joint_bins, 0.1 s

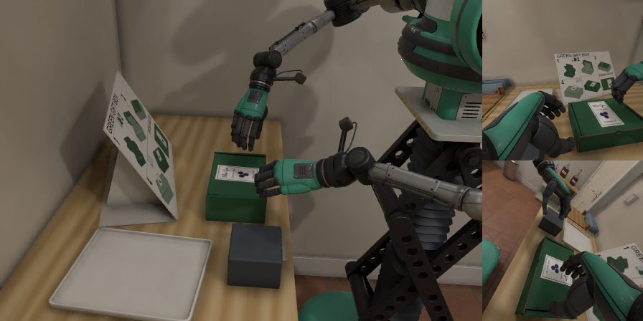R joints 57 58 -85 103 86 -38 -37, 416 -137 145, 5 -1 -100, 30 95 1, 60, tips 15 9 125, 21 84 126, 4 85 126, -13 84 122, -28 87 109. L joints -12 49 -38 124 157 30 -79, 363 86 152, 29 -58 -76, -96 -17 -24, 50, tips 15 -14 124, 21 -79 125, 4 -79 125, -12 -79 122, -27 -81 110. Torso joints 406. Base. Camera 432 921 671, 1 -87 -49, -100 -4 4

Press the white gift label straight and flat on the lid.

128 137 131 131 132 128 125 160 128 128 128 128 128 128 128 128 128 128 128 128 128 128 128 128 128 128 128 128 128 128 131 128 128 128 128 128 128 128 128 128 128 128 128 128 128 128 128 128 128 128
